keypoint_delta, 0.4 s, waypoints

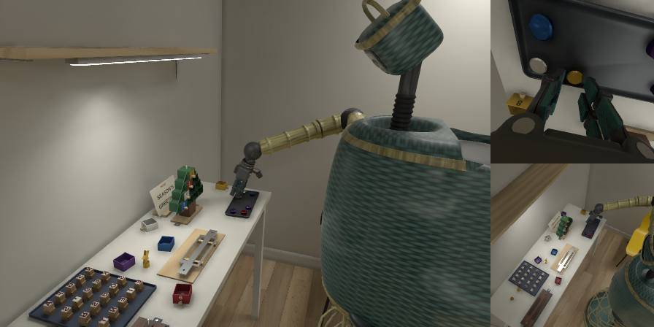R -17 681 1466, -30 95 9, -30 0 -95, 34. Base. Camera 722, 1 34 94, 100 -3 0

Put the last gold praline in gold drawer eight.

R499504500500501501500501501 B500500500
